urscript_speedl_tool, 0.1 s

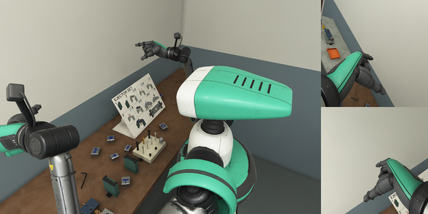R -101 352 982, -95 18 -27, -31 -24 92, 72, tips 15 -12 123, 16 105 124, 6 43 75, -10 40 66, -21 39 59. L -366 310 394, -41 21 89, 87 -18 45, 72, tips 15 12 123, 16 -105 124, 6 -43 75, -10 -40 68, -22 -38 63. Base. Camera 1789, 0 57 82, 100 0 0

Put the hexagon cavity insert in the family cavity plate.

speedl(in_tool([-0.067, -0.020, 0.036, 0.05, -0.16, 0.05]), a=5) # right
rq_move(76) # right
set_thumb([0.002, 0.047, 0.009]) # right
set_index([-0.002, -0.052, 0.006]) # right
set_middle([0.000, 0.000, 0.000]) # right
set_ring([0.000, 0.000, 0.000]) # right
set_little([0.000, 0.000, 0.000]) # right
speedl(in_tool([0.000, 0.000, 0.000, 0.00, 0.00, 0.00]), a=5) # left
rq_move(65) # left
set_thumb([0.000, 0.000, 0.000]) # left
set_index([0.000, 0.000, 0.000]) # left
set_middle([0.000, 0.000, 0.000]) # left
set_ring([-0.007, 0.001, -0.012]) # left
set_little([-0.003, -0.011, -0.001]) # left
set_base([0.000, 0.000, 0.00])
